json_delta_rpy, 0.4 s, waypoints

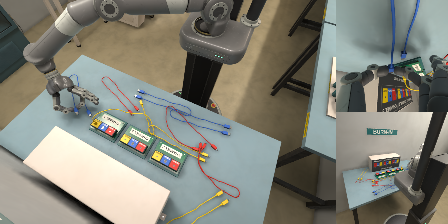R 567 -455 56, 30 53 -80, -80 59 9, 11, tips 0 -19 157, 30 105 171, 0 15 160, -30 104 172. Base. Camera 778 136 839, -44 -20 -87, -43 90 1

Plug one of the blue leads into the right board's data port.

{"arm": {"position": {"x": -0.7, "y": 6.9, "z": 76.8}, "rotation": {"roll": -0.9, "pitch": -3.5, "yaw": -2.5}, "grip": 0.00, "thumb": {"thumb_x": 0.0, "thumb_y": 7.0, "thumb_z": -2.9}, "index": {"index_x": 0.0, "index_y": -9.1, "index_z": 4.3}, "middle": {"middle_x": 0.0, "middle_y": -11.1, "middle_z": -5.9}, "ring": {"ring_x": 0.0, "ring_y": -8.0, "ring_z": 4.0}}}
